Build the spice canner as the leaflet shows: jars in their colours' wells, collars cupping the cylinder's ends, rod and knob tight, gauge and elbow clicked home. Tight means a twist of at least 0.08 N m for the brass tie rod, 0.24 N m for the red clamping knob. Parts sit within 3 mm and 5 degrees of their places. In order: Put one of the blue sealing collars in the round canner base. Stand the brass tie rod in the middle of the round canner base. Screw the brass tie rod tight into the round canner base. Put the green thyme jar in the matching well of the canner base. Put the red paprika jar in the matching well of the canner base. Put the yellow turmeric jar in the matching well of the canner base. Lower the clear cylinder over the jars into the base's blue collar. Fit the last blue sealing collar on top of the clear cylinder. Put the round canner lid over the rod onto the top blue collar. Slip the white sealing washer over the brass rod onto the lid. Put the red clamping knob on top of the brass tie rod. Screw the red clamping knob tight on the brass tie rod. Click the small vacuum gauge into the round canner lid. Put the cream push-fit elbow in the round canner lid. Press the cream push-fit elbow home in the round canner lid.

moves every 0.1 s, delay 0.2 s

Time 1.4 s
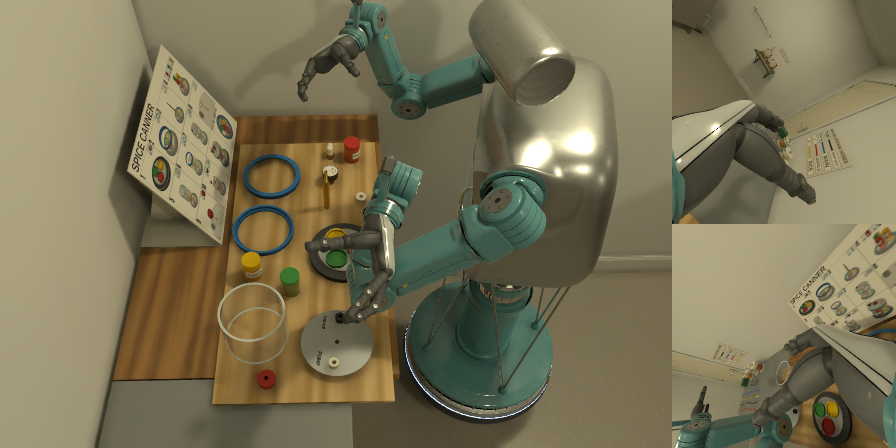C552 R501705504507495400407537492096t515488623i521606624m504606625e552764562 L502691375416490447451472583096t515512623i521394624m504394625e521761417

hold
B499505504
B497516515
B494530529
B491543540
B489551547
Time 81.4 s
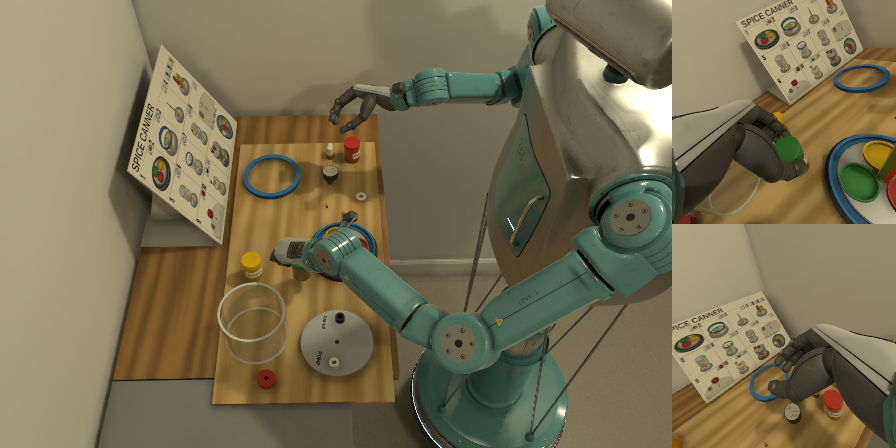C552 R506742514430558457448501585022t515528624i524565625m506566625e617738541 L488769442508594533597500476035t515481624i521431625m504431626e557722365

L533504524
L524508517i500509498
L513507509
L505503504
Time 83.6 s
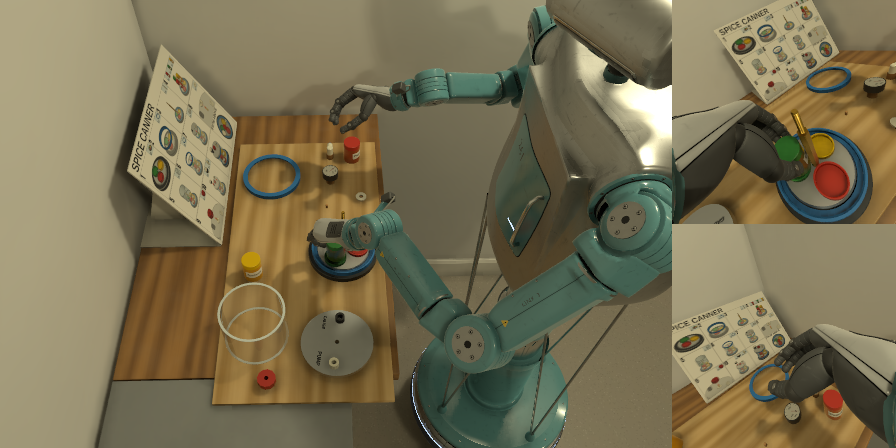C552 R506742514430558457448501585022t515528624i524565625m506566625e617738541 L503773453507594533597501475035t516481624i521431625m504431626e562729369

L500497500
L500498500
hold
hold
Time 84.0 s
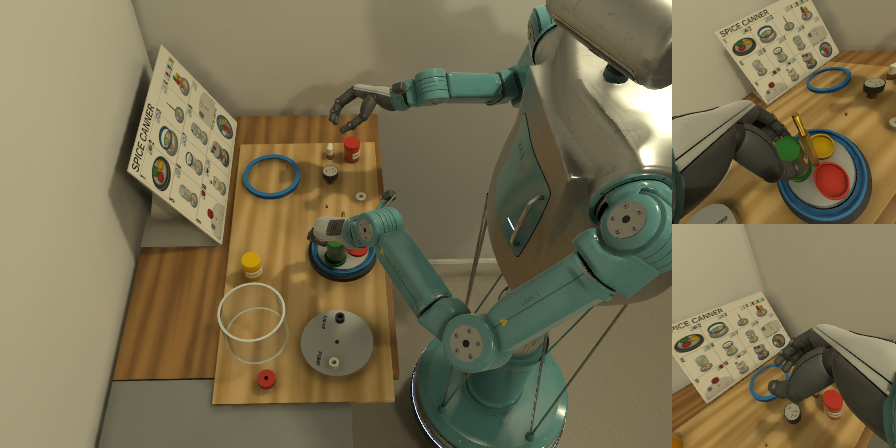C552 R506742514430558457448501585022t515528624i524565625m506566625e617738541 L503772453507595532597501475035t516481624i521431625m504431626e561728368

L499500499t500484497m500507497
L499501498500500501500
L499503499
L500506500
L500507500
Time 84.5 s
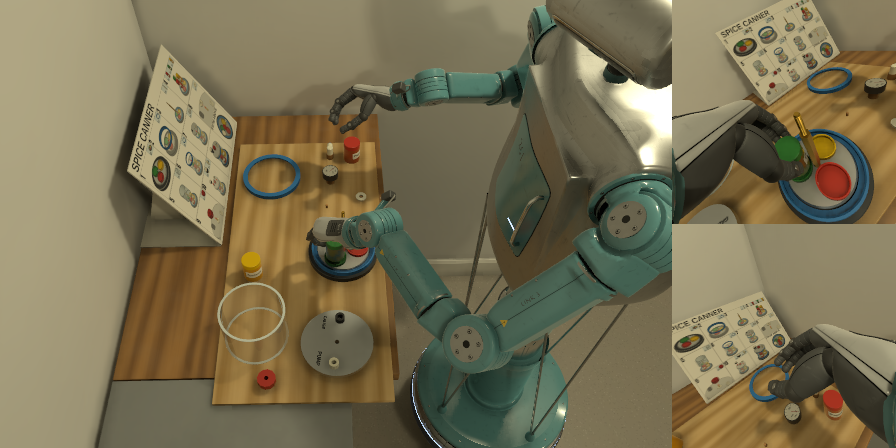C552 R506742514430558457448501585022t515528624i524565625m506566625e617738541 L503772453506595532597502475035t515481624i521431625m504431625e562728368

L500506500
L500503500
hold
hold
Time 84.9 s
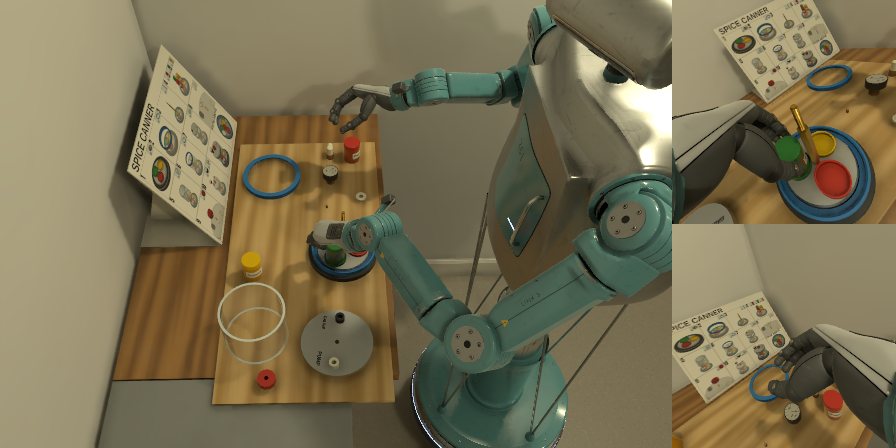C552 R506742514430558457448501585022t515528624i524565625m506566625e617738541 L503775453506595532597502475035t515481624i521431625m504431625e562729369

Lt501488498i499506498m500506498
L500500500t500496500i500502500m500502500
Lt500501500i500499500m500499500
Lt500501500i500499500m500498500
Lt500502500i500498500m500498500
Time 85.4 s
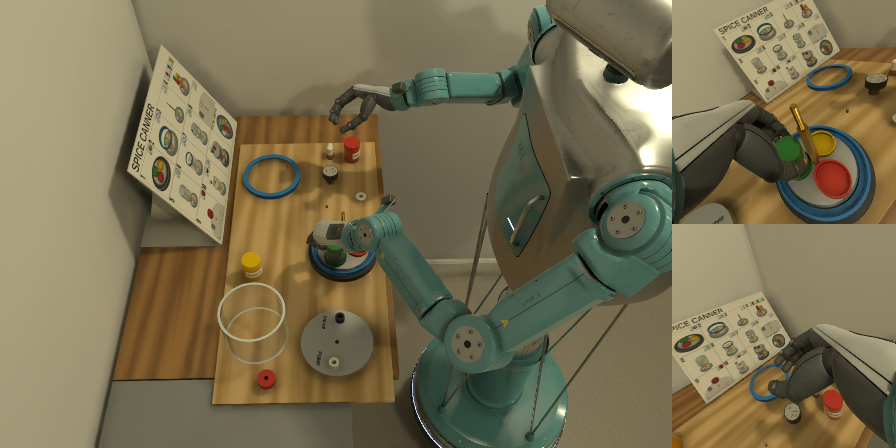C552 R507742514430558457448501585022t515528624i524565625m506566625e617738541 L503775453506595532597502475037t515482625i521430625m504430625e562729369

Lt500502500i500498500m500498500
Lt500505500i500493500m500493500
Lt500505500i500491500m500491500
Lt500502500i500493500
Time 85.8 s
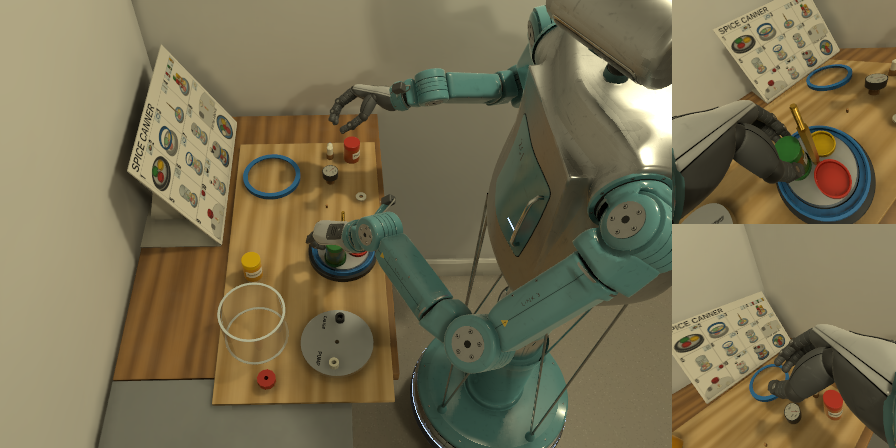C552 R507742514430558457448501585022t515528624i524565625m506566625e617738541 L503775453506595532597502475043t515485625i521427625m504427625e562729369

hold
hold
hold
R502505504501500499500t500494500i500506500m500506500 L500492500
R505512510t500488500i500512500m500512500 L500482500
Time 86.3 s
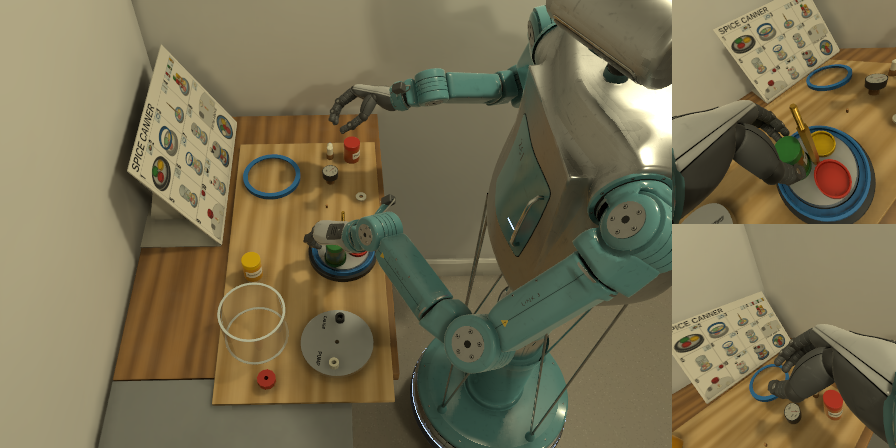C552 R507742514430558457448501585022t515528624i524565625m506566625e617738541 L503775453506595532597502475052t515487625i521420625m504420625e562729369

R510522519502500497500t500484500i500517500m500516500e516491510 L500469500
R514530526503501495500t500486500i500514500m500514500e520487513 L500459500
R516535530503501494500e522486512 L500452500
R516537531503501495500e521487510 L500450500
